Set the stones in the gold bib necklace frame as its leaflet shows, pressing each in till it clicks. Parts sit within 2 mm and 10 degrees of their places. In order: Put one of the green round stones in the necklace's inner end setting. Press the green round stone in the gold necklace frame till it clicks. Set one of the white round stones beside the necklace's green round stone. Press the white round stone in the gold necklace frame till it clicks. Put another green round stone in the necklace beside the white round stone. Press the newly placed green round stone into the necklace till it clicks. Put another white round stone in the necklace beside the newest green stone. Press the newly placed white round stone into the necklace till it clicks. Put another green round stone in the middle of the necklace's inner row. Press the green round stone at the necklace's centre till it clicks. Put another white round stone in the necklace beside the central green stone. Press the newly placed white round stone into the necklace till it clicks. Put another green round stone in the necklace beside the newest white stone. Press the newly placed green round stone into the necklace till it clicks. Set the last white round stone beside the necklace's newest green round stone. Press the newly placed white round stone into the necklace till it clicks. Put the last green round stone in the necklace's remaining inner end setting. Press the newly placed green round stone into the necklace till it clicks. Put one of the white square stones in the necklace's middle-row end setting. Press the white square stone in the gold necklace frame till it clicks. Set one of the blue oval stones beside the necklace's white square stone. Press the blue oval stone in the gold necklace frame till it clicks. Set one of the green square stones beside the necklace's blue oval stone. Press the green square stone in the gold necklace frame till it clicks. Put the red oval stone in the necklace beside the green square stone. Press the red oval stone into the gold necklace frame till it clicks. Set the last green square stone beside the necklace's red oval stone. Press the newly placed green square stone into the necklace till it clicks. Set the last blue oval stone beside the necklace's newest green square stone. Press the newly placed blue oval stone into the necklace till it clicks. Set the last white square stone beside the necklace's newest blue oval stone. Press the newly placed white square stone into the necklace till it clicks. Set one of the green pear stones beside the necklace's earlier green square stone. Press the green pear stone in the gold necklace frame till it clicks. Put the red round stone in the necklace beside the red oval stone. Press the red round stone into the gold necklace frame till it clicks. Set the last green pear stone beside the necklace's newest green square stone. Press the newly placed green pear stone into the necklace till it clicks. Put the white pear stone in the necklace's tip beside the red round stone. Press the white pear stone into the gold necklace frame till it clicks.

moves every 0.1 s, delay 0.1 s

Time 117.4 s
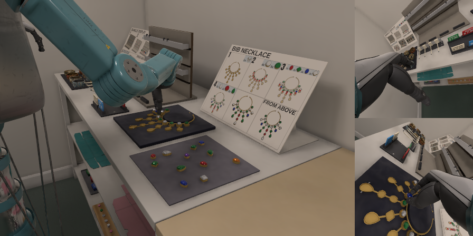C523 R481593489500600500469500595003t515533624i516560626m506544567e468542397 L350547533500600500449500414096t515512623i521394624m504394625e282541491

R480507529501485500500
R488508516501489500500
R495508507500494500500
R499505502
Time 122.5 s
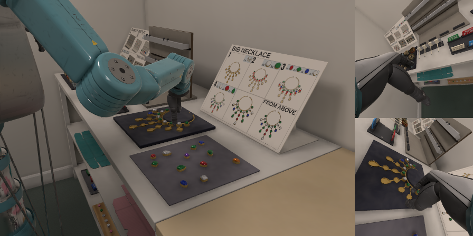C523 R499592458500600500507500600013t515527624i515567626m507543574e468538373 L350547533500600500449500414096t515512623i521394624m504394625e282541491

R527508457500516500500
R525509460500515500500
R519508469499514500500e488501486
R513507479499512499500e489504492
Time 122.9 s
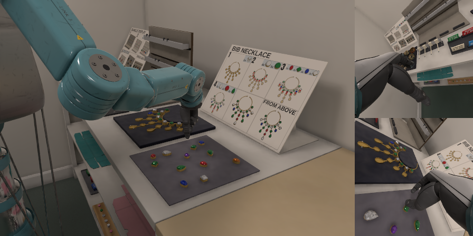C523 R510595440499600501529500596013t515527624i515567626m507543574e465534361 L350547533500600500449500414096t515512623i521394624m504394625e282541491

R507505489
R503502496500502500500
hold
hold
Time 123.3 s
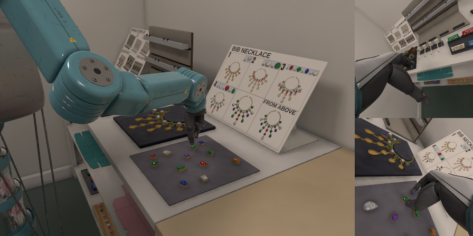C523 R513596436500600500537500593013t515527624i515567626m507543574e462535358 L350547533500600500449500414096t515512623i521394624m504394625e282541491

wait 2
R500510501
R500519501500501500500
R499518501
R500511500
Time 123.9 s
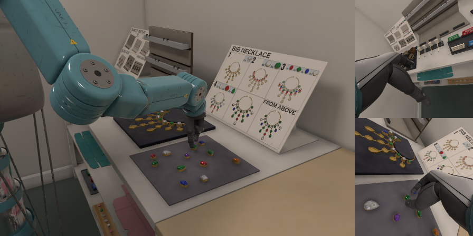C523 R513600437499600500537500593013t515527624i515567626m507543574e461536360 L350547533500600500449500414096t515512623i521394624m504394625e282541491

hold
R500502500
hold
hold
